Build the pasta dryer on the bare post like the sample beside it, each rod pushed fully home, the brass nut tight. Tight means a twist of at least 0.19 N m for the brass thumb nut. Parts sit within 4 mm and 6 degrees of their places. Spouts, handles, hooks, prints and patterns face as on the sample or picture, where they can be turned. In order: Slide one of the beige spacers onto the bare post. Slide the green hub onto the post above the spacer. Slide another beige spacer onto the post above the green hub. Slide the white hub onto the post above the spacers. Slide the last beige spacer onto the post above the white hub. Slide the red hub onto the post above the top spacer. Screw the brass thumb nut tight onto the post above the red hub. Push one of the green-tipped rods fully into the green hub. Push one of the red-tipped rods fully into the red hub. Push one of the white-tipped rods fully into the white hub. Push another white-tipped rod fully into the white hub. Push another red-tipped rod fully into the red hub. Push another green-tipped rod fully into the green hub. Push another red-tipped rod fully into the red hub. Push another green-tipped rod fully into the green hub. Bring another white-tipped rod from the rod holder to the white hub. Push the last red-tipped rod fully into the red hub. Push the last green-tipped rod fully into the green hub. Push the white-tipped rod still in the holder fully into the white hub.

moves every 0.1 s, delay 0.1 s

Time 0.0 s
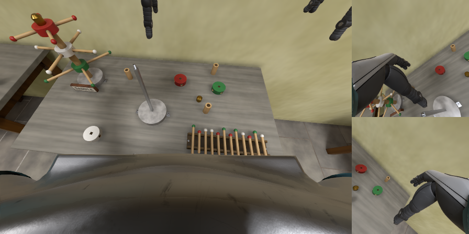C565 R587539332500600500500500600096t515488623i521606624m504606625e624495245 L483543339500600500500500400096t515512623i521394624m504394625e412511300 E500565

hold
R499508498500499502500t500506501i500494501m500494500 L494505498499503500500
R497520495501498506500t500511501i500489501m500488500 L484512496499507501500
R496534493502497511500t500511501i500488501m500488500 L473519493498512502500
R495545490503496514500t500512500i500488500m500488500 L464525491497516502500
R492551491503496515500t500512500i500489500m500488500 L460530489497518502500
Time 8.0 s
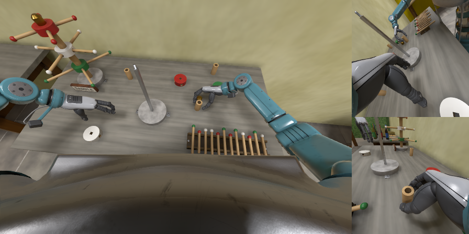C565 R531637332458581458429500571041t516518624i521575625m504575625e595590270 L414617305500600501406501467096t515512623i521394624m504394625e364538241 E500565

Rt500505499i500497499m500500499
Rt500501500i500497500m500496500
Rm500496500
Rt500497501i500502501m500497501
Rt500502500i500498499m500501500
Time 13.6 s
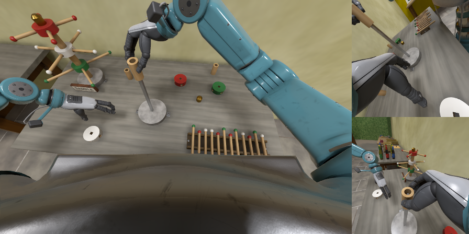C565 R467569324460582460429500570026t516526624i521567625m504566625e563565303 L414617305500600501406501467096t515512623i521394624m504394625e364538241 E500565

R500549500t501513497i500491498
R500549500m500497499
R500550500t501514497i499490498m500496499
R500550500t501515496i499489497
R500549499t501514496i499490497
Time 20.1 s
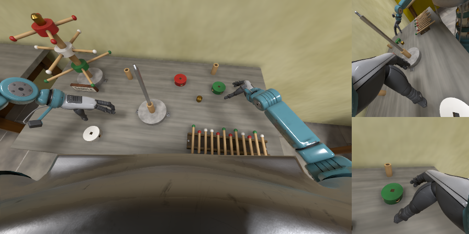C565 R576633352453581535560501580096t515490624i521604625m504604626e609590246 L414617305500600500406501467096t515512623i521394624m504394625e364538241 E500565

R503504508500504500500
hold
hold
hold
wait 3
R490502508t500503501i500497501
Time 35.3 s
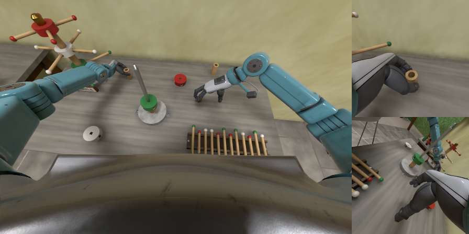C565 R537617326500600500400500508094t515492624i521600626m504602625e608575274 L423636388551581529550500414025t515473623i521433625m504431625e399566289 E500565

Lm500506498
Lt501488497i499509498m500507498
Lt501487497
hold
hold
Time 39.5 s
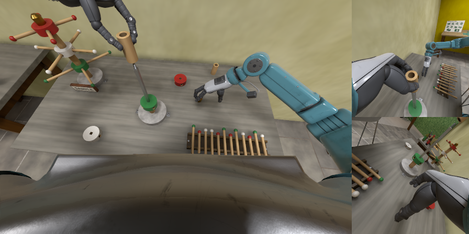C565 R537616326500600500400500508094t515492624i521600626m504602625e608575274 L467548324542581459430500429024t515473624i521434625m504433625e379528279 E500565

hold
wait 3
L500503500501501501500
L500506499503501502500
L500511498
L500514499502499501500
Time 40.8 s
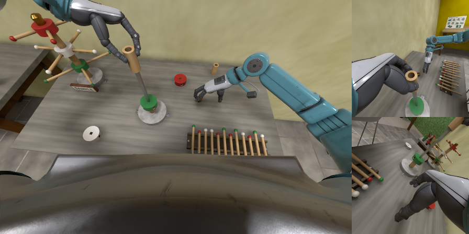C565 R537616326500600500400500508094t515492624i521600626m504602625e608575274 L467558324540583461430501429024t515473624i521434625m504432625e378531277 E500565

L500538500e499513498
L500544500e499515498
L500546500e500517499
L500545500e501517500
L500545500e502517501
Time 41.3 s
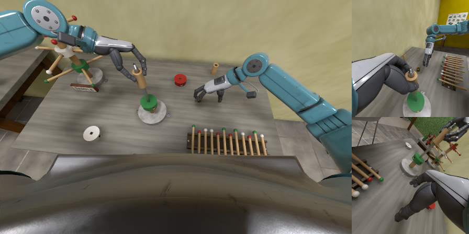C565 R537617326500600500400500508094t515492624i521600626m504602625e608575274 L467579324540583461430501429024t515473624i521434625m504432625e377539276 E500565

L500543500e503516501
L500539500
L500530499
L500521500
L500514500
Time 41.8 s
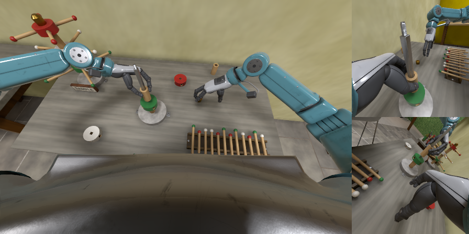C565 R537617326500600500400500508094t515492624i521600626m504602625e608575274 L467601324540583461430501429024t515473624i521434625m504432625e379547277 E500565

L500510500
hold
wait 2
Lt501493498i500504499m500503499
Lt499500500i500501500m500501500
Lt500501500i500499500m500499500
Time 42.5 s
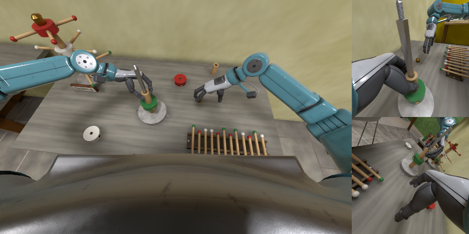C565 R537617326500600500400500508094t515492624i521600626m504602625e608575275 L467605324540583462430501429025t515473624i521434625m504432625e380549277 E500565

Lt500501500i500498500m500498500
Lt500501500i500497500m500497500
L500501500t500502500i500497500m500497500
Lt500509500i500491500m500492500
Lt500514500i500486500m500487500
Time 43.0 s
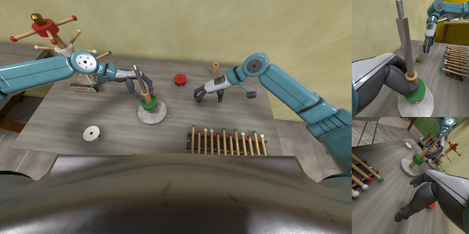C565 R537617326500600500400500508094t515492624i521600626m504602625e608575274 L467605324540583461430501429032t515476624i521430625m504429625e380549277 E500565

Lt500518500i500483500m500483500
Lt500519500i500482500m500482500
Lt500519501i500484501m500482500
Lt501516499i500487500m500485499
Lm500490500
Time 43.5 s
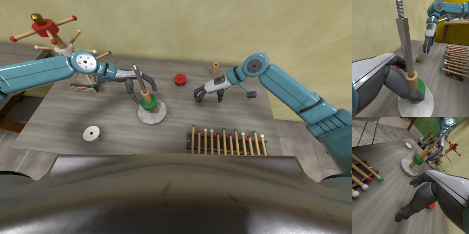C565 R537617326500600500400500508094t515492624i521600626m504602625e608575274 L467605324540583461430501429085t515503624i521403626m504403626e380549277 E500565

Li500495499
Lt500502500
hold
hold
hold
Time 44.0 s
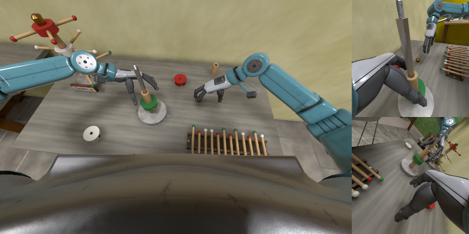C565 R537617326500600500400500508094t515492624i521600626m504602625e608575274 L467605324540583461430501429096t515511623i521396625m504395626e380549277 E500565

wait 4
L497494503
L492484507
L488478510
L484478510
L477484507
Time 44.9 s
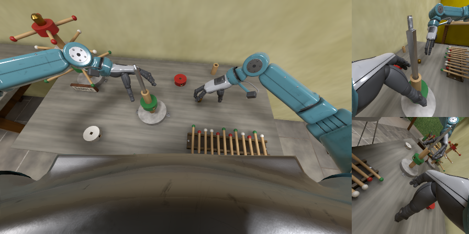C565 R537617326500600500400500508094t515492624i521600626m504602625e608575274 L464600326540583462430501429096t515510624i521396625m504395626e379547277 E500565

L468496501
L460509494e486499478
L455518490499499499500e486499476
L453522487
L452524487
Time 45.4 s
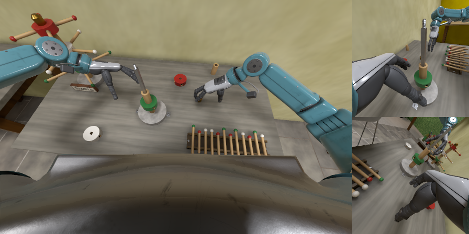C565 R537617326500600500400500508094t515492624i521600626m504602625e608575274 L446599326541583462430501428096t515510624i521396625m504395626e373546268 E500565

L452524487499499500500
L452524486
L452524486
L452524487
L453524487499499500500
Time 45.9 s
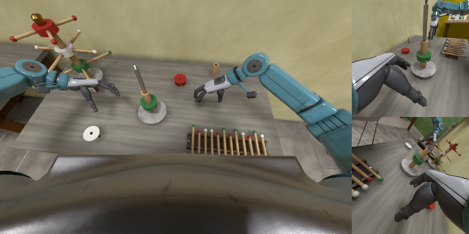C565 R537617326500600500400500508094t515492624i521600626m504602625e608575274 L420612318542582461431501427096t515510624i521396625m504395626e369547257 E500565

L453524487
L452524487
L452524487499500500500e504509506
L455524486499499500500
L458522486
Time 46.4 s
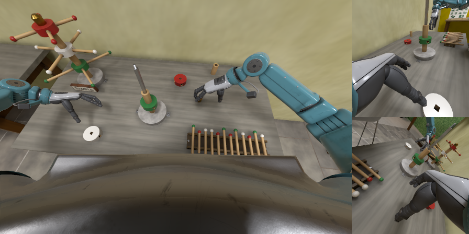C565 R537617326500600500400500508094t515492624i521600626m504602625e608575275 L394625311543581461432501427096t515510624i521396625m504395626e369551256 E500565

L468520484
L484516484499500500500e504514498
L495511487e501509493
hold
hold
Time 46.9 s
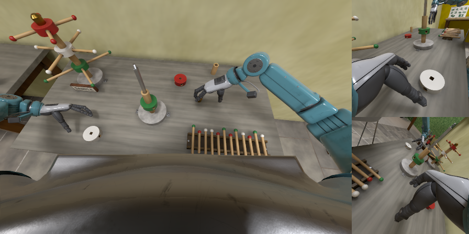C565 R537616326500600500400500508094t515492624i521600626m504602625e608575274 L381634303544581461433501426096t515510624i521396625m504395626e371558256 E500565

hold
hold
hold
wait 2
L509503492t500499500i500502501
L519507483t500495501i500505501m501501500
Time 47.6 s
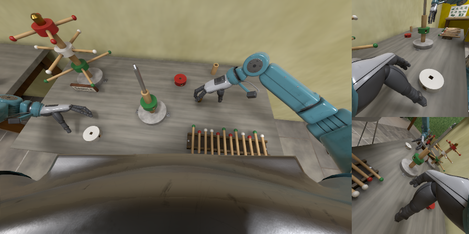C565 R537616326500600500400500508094t515492624i521600626m504602625e608575274 L381635302544581461433500426096t515510624i521396625m504395626e371558256 E500565

L523513478500501500500t500499501i500502501
L523518479m500503500
L518519485
L511516490
L505510495
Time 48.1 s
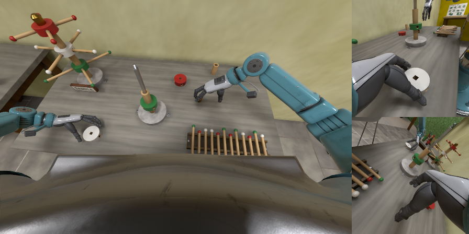C565 R537616326500600500400500508094t515492624i521600626m504602625e608575274 L392643293543581460432500427096t515509624i521399626m504398626e369556249 E500565

L502504498t500499501
hold
hold
Lt500498500i500501500m500502500
Lt500493500i500507500m500508500
Lt500489500i500511500m500511500
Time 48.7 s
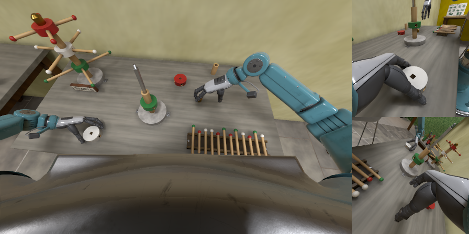C565 R537616326500600500400500508094t515492624i521600626m504602625e608575274 L393644292543581460432500426092t515507624i521400626m504399626e369557249 E500565

Li500509499m500510499
Lt500500499i500502499m500505500
Lt500496500i500502500
Lt501477500i500513501m500506500
Lt502462497i499523500m500511499
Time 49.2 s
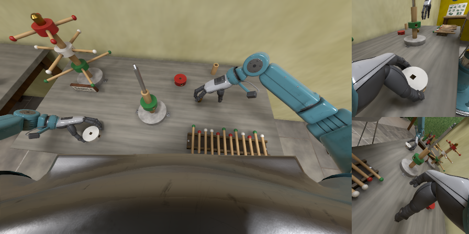C565 R537616326500600500400500508094t515492624i521600626m504602625e608575274 L392644292543581460432500426074t515498625i521410625m504409625e369557249 E500565

Lt502466497i499521499
Lt502468496i499522498m500513498
Lt502469496
Lt501470497i500521499m501512499
Lt501472497i500518499m501510499
Lt501476498i500515499m501509499
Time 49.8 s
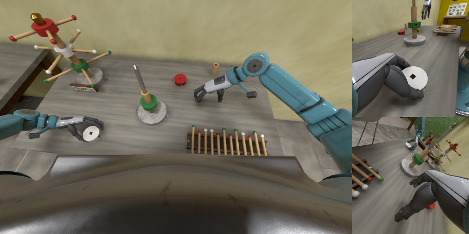C565 R537616326500600500400500508094t515492624i521600626m504602625e608575274 L392644292543581460432500426070t515496625i521411626m504410625e369557249 E500565

L500497500t501478499i499513500m500508500
L501487501t501481499i499512500m500507500
L503475502t501484500i500510500m500506500
L511463505501499500500t500485500i500510500
L520456509501498500500t500487500i500508500
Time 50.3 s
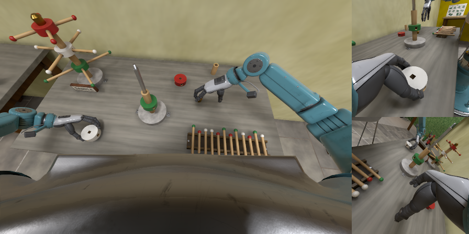C565 R537616326500600500400500508094t515492624i521600626m504602625e608575274 L393639292543581460432500427071t515496625i521411625m504410625e367553247 E500565

L526454512500498500500m500505499
L530455514500497500500t501486500i500509500
L532456515501497500500
L532457515501497499500
L532457515
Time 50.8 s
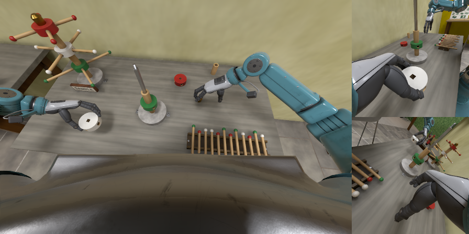C565 R537616326500600500400500508094t515492624i521600626m504602625e608575274 L407615299544582463435500424071t515496625i521411625m504410625e364539240 E500565

L532456514500498499500
L532455514500498500500t500487500i500508500m500505500
L531455514500498500500
L531455514500498499500
L531455513500498499500t500488500
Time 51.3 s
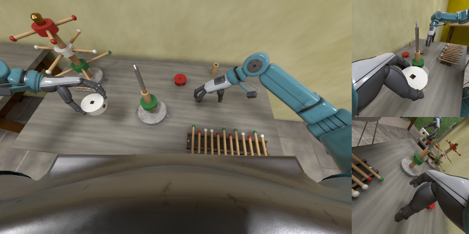C565 R537616326500600500400500508094t515492624i521600626m504602625e608575275 L426589307545582465438501421071t515496625i521410625m504410625e364536241 E500565

L531456513
L532457514500498499500e505506525
L535459515499498499500t501489500i499507500e506506529
L537460516499498500500
L539464517499498500500i500506500m500504500
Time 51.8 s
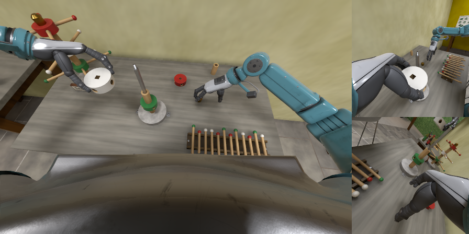C565 R537616326500600500400500508094t515492624i521600626m504602625e608575275 L442568314547582466440501420071t515497624i521411625m504410625e366539251 E500565

L541468518500497499500t500490500
L540478516499497499500t500491500i500505500m500503500
L535488514499497499500t500493501i500504501
L524501510t500494501i500503501
L514510506t500495500m500502500
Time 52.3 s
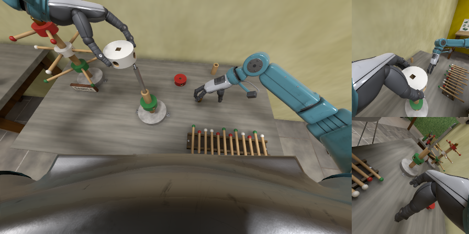C565 R537616326500600500400500508094t515492624i521600626m504602625e608575274 L462554323548581467444500417072t515497624i521410625m504410625e375541273 E500565

L506509502t500490500i500506500m500504500
Lt501481500i500512500m500507500
Lt501473498i499517499m500510499
Lt501476499i499514500m500508499
Lt501480500i500512500
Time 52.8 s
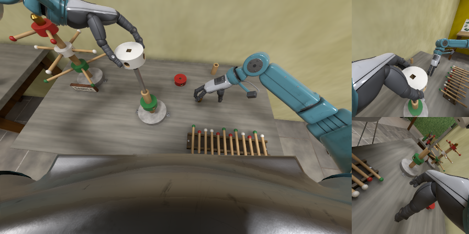C565 R537616326500600500400500508094t515492624i521600626m504602625e608575274 L466556324549581467444500417071t515496625i521411626m504410625e377542275 E500565

Lt501484500i500510500m501506500
Lt501486500i500508500m501505500
hold
Lt500486500
hold
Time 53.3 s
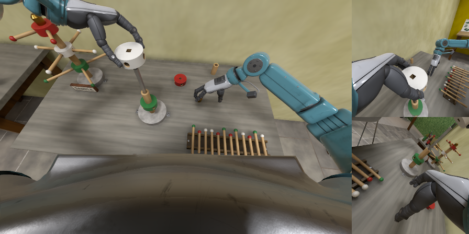C565 R537616326500600500400500508094t515492624i521600626m504602625e608575274 L466556324549581467444500417071t516496625i521411625m504410625e377542275 E500565

L500501500
L500504500502499501500
L500508499503499502500
L500512499
L500515500
L500517500
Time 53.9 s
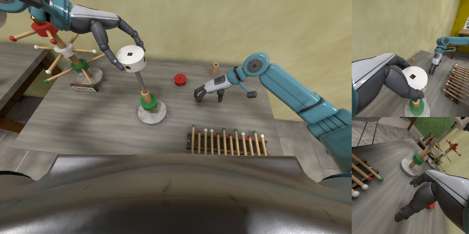C565 R537616326500600500400500508094t515492624i521600626m504602625e608575275 L466560324548582470445501416071t515496625i521411625m504410625e376543274 E500565

L500518500
L500521500
L500526500
L500535500e499508495
L500541500
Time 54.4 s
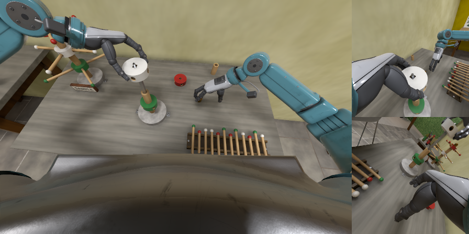C565 R537616326500600500400500508094t515492624i521600626m504602625e608575274 L466571324548582470445501417071t515496625i521411625m504410625e376547272 E500565

L499542500
L499539500
L500529500
L500520500
L500514500
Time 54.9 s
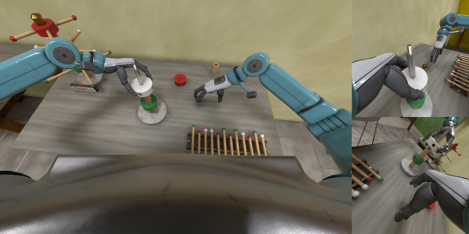C565 R537617326500600500400500508094t515492624i521600626m504602625e608575274 L466591324548582470445501416071t515496625i521410625m504410625e376554270 E500565

L500510500
L500505500
hold
hold
R503501504500504502500t500505500i500499499m500494500 Lt500493500i500504500m500503500
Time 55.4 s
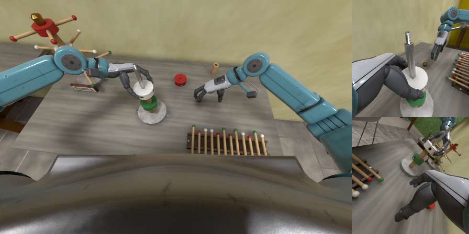C565 R537617326500600500400500508094t515492624i521600626m504602625e608575275 L466596325548582470445502416071t516496625i521411625m504410625e376556269 E500565

R506502508499509504500t500511500i500493499m500488500 Lt499500500i499500500m500501500
R508503511499513506500t500511500i500493499m500488500 Lt500501500i500499500m500499500
R509504513499516507500t500510499i500494498m500488500 Lt500501500i500498500m500498500
R511504514498517508500t500511500i500493499m500488500 Lt500502500i500498500m500497500
R511504514498517508500t500505500i500488500m500495500 L499499500t500502500i500497500m500497500
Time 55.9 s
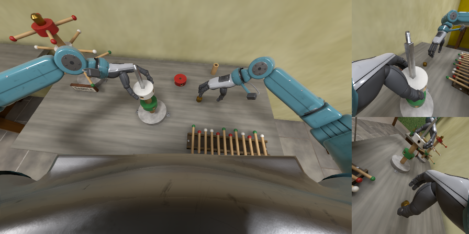C565 R540618331490599499405491529068t515506624i521591625m504587625e610576271 L466596324548582470445501416075t516499624i521408625m504408625e376556269 E500565

R511504513499517508500t500505500i500494500m500495500 L495490504t500508500i500492500m500492500
R511504513499517508500t500504500i500495500 L489480508t500508500i500492500m500492500
R511504514498518509500t500505500i500498500 L484477510501501501500t499506500i500494500
R511504514498518509500t501517498i500489499m500494499 L480480512502503502500m500497500
R511504514499517508500t500503500i500498500m500499500 L476494514504506503500
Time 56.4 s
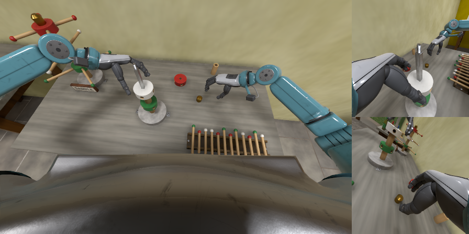C565 R545620338474597501422478558051t515514624i521581625m504580625e613578264 L461588328547583470444501417094t515508624i521399625m504399626e375553269 E500565

R510504513499517507500t500496500m500501500 L473508514507509505500
R510504513498517508500 L472519509508510507500
R510504513498517508500t500495500i500502500 L471523502509511508500
R510504513499518508500 L469526490510512509500
R510505513499518508500 L468527480510512509500
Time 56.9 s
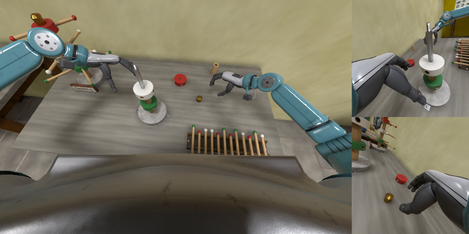C565 R550622346461592508448471580051t515514624i521579625m504579625e613581259 L445595332532591475430505429094t515508624i521399625m504398626e375553268 E500565

R510504513499517508500 L468526472510513510500
R510504513498517508500 L469525468510513510500
R510505513498518508500 L468524467510513509500
R510505513499518508500 L468522467509513508500
R510504513499517508500 L469519469509514507500
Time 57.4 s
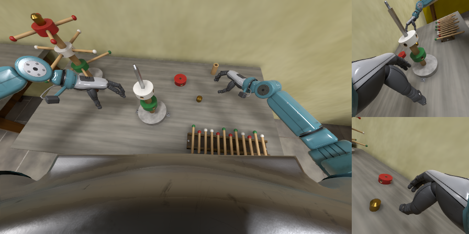C565 R555624354452585519482469593051t515514624i521580625m504580625e611585256 L427609316511599489415504448094t515508624i521399625m504398626e367548252 E500565

R510504513498517508500 L472517473508513507500
R510505513498518508500 L477513479507510505500
R509505513498518508500 L484508485505508503500
R509504513498517508500 L491504492
R509505513498517508500 L497502498500501501500
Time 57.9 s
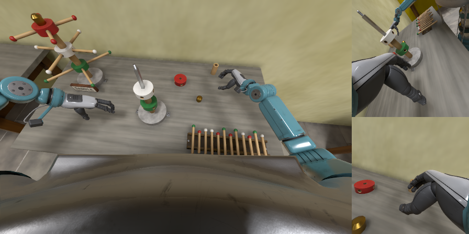C565 R560626361447578533517472594051t515514624i521580625m504580625e602594253 L415616305501600500406501465094t515508624i521399625m504398626e364539241 E500565

R509505513499518508500
R509505512499518507500
R509504512498518507500
R509504513498518508500
R509504514498517508500
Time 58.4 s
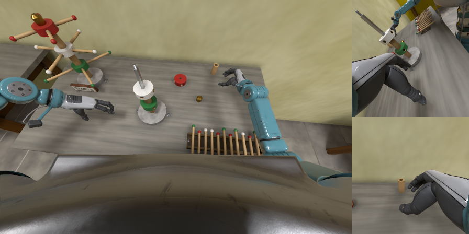C565 R566628370449571549554481582051t515514624i521580625m504580625e581604253 L414617305500600500406500465094t515508624i521399625m504398626e364539241 E500565

R508505513498517508500e475503510
R508504514498518508500e481500511
R508503515499518507500e482499514
R506504516499517507500e481497516
R504503517498516507500e481495519
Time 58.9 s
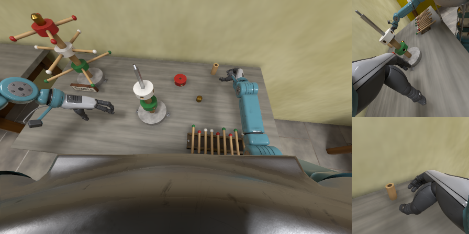C565 R570630377456566561577493564051t515514624i521580625m504580625e571605258 L414617305500600500406500465094t515508624i521399625m504398626e364539241 E500565

R501502518498512506500e486494520
R498502516499508504500e492493518
R498501510500504501500e497495510
hold
hold
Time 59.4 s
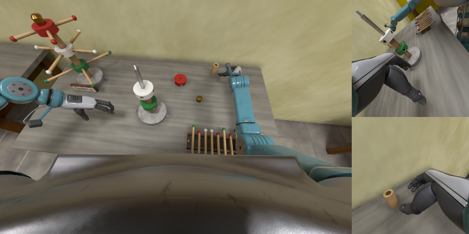C565 R570631385461564566586500550051t515514624i521580625m504580625e565602267 L414617305500600500406500465094t515508624i521399625m504398626e364539241 E500565

hold
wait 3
R493499511t500501500i500499500m500499500e502494511
R486500523e503487523
R483505530e498481532
R483511530e489478534 L500500500
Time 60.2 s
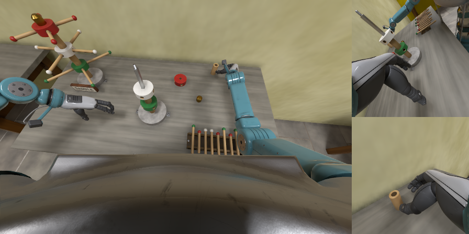C565 R567631391461564566586500550050t515514624i521579625m504579625e566599272 L414617305500600500406500465094t515508624i521399625m504398626e364539241 E500565

R486512524e486479530
R490512516e489483522
R495508507e494490512
hold
R500500500
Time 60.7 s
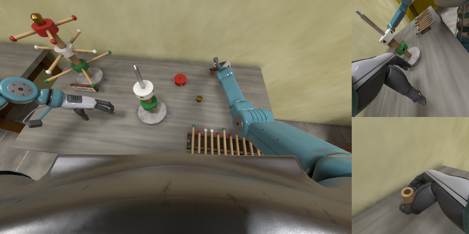C565 R561637400461564566586500551050t515514624i521579625m504579625e561590285 L414617305500600500406500465094t515508624i521399625m504398626e364539241 E500565

hold
hold
Rt500503500i500497500m500498500
Rt500508500i500492500m500492500
Rt500512500i500488500m500488500
Rt500501500i500499500m501500500
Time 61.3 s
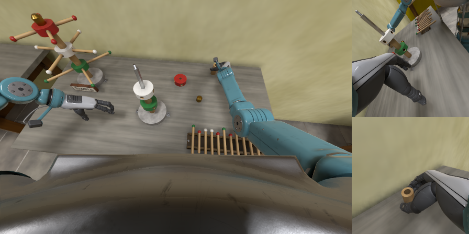C565 R561637400461564566586500551040t515519624i521574625m504574625e561589285 L414617305500600500406500465094t515508624i521399625m504398626e364539241 E500565

Rt500506499i500497499m500499499
Rt500502500i500496500m500496500
Ri500496500m500496500
Rt500502501i500497501m500496501
Rt500504499i500499499m500501499
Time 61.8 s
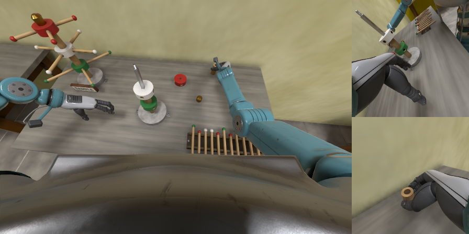C565 R561637400461564566586500551030t515524624i521568625m504569625e561589285 L414617305500600500406500465094t515508624i521399625m504398626e364539241 E500565

Rt501510498i500496499m500499499
Rt501515496i500493498m500497498
Rt501510497i500494498
Rt500508498m500495499
hold
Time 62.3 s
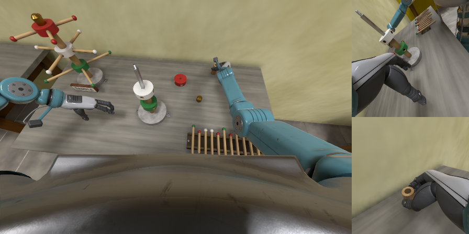C565 R561637400461564566586500551026t515527624i521567625m504570625e561589285 L414617305500600500406500465094t515508624i521399625m504398626e364539241 E500565

Ri500494499
hold
hold
hold
R500498500
